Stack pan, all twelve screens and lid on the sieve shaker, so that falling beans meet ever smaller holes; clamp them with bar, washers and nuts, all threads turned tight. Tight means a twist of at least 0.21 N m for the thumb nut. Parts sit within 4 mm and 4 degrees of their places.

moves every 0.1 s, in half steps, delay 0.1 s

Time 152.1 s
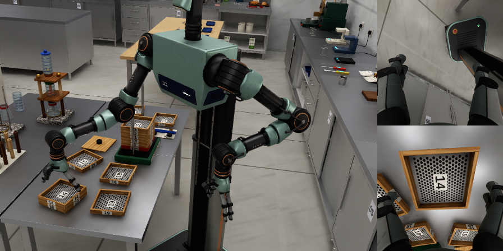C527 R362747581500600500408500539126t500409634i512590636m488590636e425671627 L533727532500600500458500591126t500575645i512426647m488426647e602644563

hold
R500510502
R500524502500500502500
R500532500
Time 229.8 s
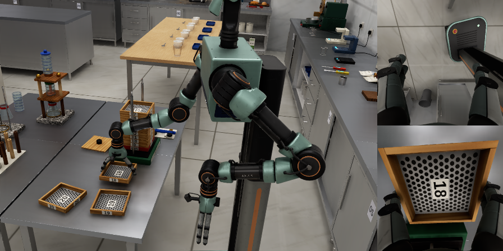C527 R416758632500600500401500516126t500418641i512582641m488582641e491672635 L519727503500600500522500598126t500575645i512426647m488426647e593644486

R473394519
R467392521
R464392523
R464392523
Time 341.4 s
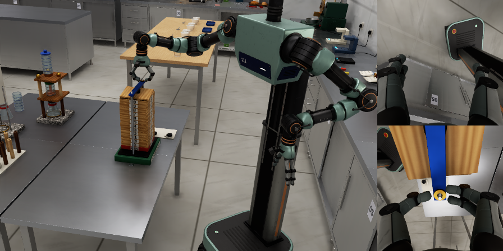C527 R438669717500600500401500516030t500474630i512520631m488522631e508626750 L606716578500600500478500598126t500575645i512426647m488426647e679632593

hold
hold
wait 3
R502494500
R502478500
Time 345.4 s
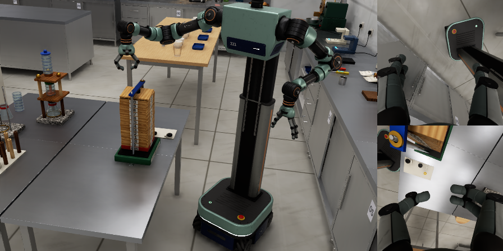C527 R415660736500600500403500476035t500473630i512526630m488525631e467622792 L631716678500600500439501579126t500575645i512426647m488426647e691632722

hold
hold
hold
hold
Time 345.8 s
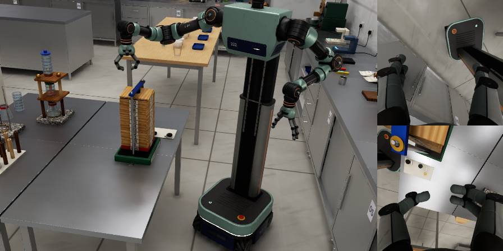C527 R416660734500600500403500476035t500473630i512526630m488525631e467622791 L631716676500600500439500579126t500575645i512426647m488426647e691632722

hold
hold
hold
R497518505500502500500
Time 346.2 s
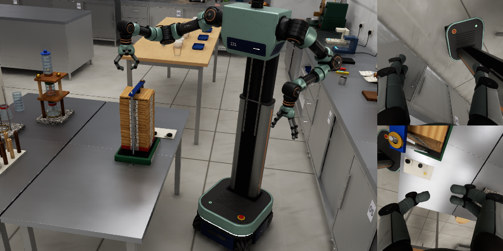C527 R415660735500600500403500476035t500473630i512526630m488525631e467622792 L631716677500600500439500579126t500575645i512426647m488426647e691632722

R492542517500506500500
R492568529500508500500
R496584538500510500500
R507596541500512500500
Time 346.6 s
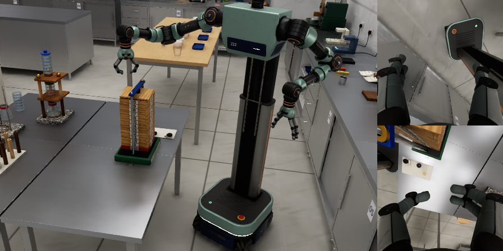C527 R414668738500600500402500480035t500473630i512526630m488525631e469623794 L631716677500600500439500579126t500575645i512426647m488426647e691632722

R520598539500512502500
R530596533500512502500
R537594527500512500500
R540598523500512500500
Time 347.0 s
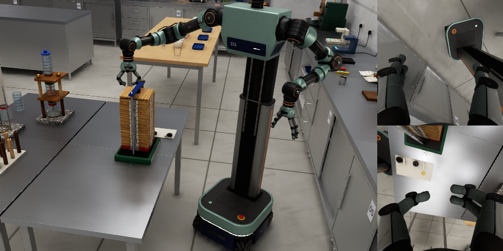C527 R416689746500600500401500488035t500473630i512526630m488525631e473624802 L631716677500600500439500579126t500575645i512426647m488426647e691632722

R540598521500512500500
R543600520500514500500
R543598518500512502500
R544598516500512502500
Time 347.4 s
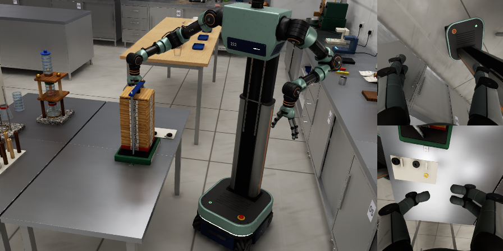C527 R425710751500600500400500498035t500473630i512526630m488525631e480632804 L631716677500600500439500579126t500575645i512426647m488426647e691632722

R544596516500512500500
R544598514500512500500
R542596513500512500500
R543594511500512500500
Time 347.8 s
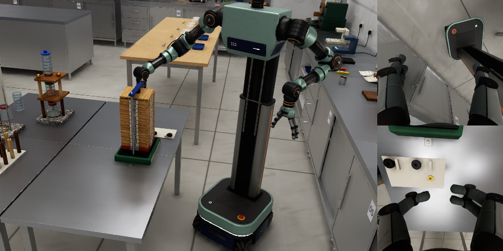C527 R434732755500600500400500507035t500473630i512526630m488525631e490643802 L631716677500600500439500579126t500575645i512426647m488426647e691632722

R539586511500510502500
R531568509500508502500
R523548507500506500500
R514524503
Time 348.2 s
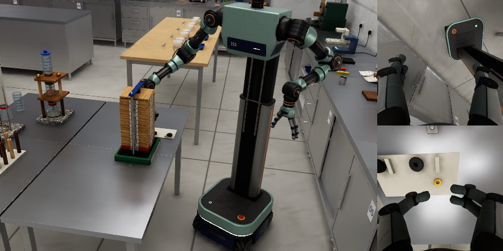C527 R442750757500600500401500514035t500473630i512526630m488525631e498652797 L631716677500600500439500579126t500575645i512426647m488426647e691632722

hold
R502500500
hold
hold
hold
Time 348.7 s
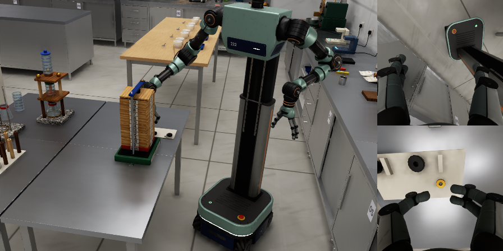C527 R443753757500600500401500515035t500473630i512526630m488525631e499653795 L631716677500600500439500579126t500575645i512426647m488426647e691632722

hold
hold
R498498500
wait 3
R500514500
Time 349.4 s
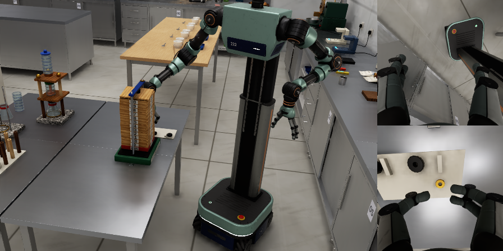C527 R443753757500600500401500515035t500473630i512526630m488525631e499653795 L631716677500600500439500579126t500575645i512426647m488426647e691632722

R500528500
R500534500
R498534500502500502500
R498532500
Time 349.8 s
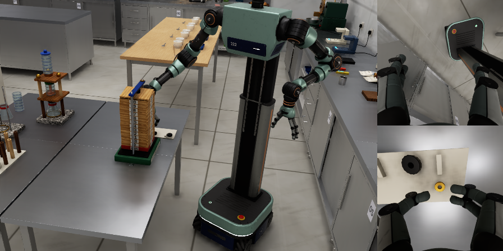C527 R443759758500600500401500515035t500473630i512526630m488525631e499655791 L631716677500600500439500579126t500575645i512426647m488426647e691632722

R500528500
R500518500
R500510500
R502508500
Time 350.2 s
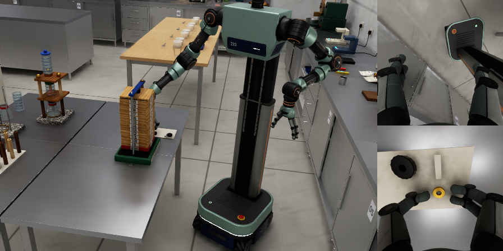C527 R442765757500600501401500515035t500473630i512526630m488525631e499657785 L631716677500600500439500579126t500575645i512426647m488426647e691632722

R502508498
hold
R500500500
hold
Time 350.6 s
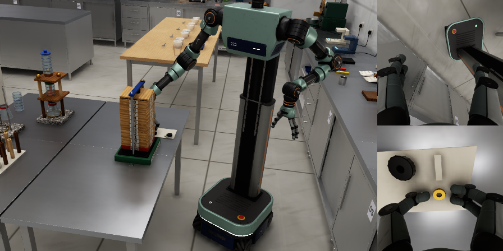C527 R442766757500600500401499515035t500474630i512526630m488525631e498657783 L631716677500600500439500579126t500575645i512426647m488426647e691632722

hold
Rt500507500i500495500m500495500
hold
Rm500495500
Ri500495500m500495500
Ri500495500m500495500
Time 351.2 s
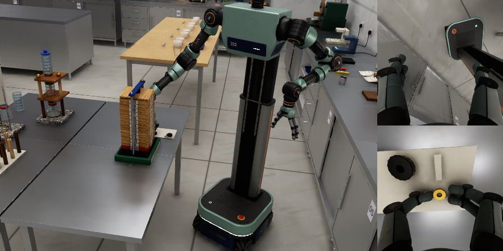C527 R442766757500600501401499515024t500480629i512521630m488521631e498657783 L631716677500600500439500579126t500575645i512426647m488426647e691632722

Rt500501500i500495500m500495500
Rt500502500i500495500m500495500
Rt500503500i500495500m500495500
Rt500501500i500495500m500498500
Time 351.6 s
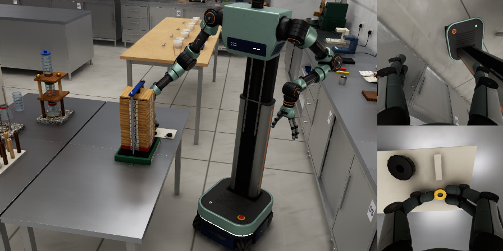C527 R442766757500600501401499515018t500481629i512516630m488515631e498657783 L631716677500600500439500579126t500575645i512426647m488426647e691632722

Rt500499500i500495500m500500499
Rt500501499i500500499m500498499
Rt500503499i500499499m500497499
Ri500500499m500498499
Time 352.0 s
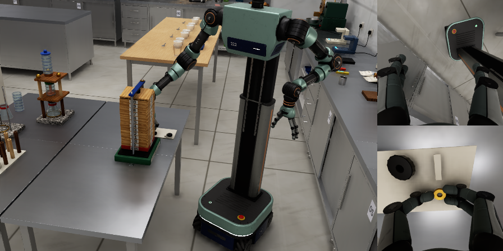C527 R442766757499600501401499515016t500481629i512512631m488514630e498657783 L631716677500600500439500579126t500575645i512426647m488426647e691632722

hold
R500488500i500499499m500497499
R498466500
R492438498500502500500t500503499i500498500m500496499
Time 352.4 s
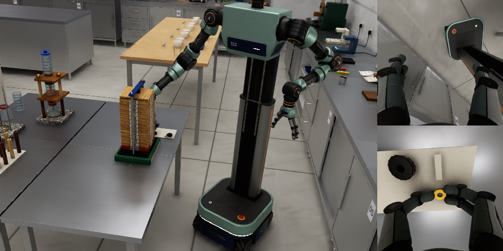C527 R443765757500600501401499515015t500482630i512513630m488515631e499657784 L631716677500600500439500579126t500575645i512426647m488426647e691632722

R485414495498504500500
R475400492498504500500t500504498i500498499m500496498
R468398489500504500500i500497499m500495498
R460396487500506500500t500505498
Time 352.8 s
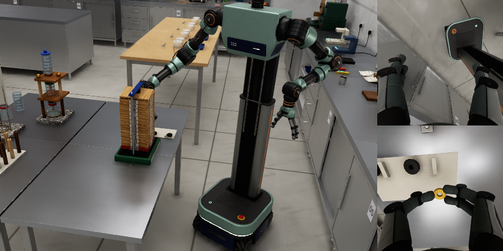C527 R439749757499600500402499517015t500482630i512513631m488514631e497652795 L631716677500600500439500579126t500575645i512426647m488426647e691632722

R460396485500506498500
R460398485500506498500
R459396483500506500500
R461398483500506500500
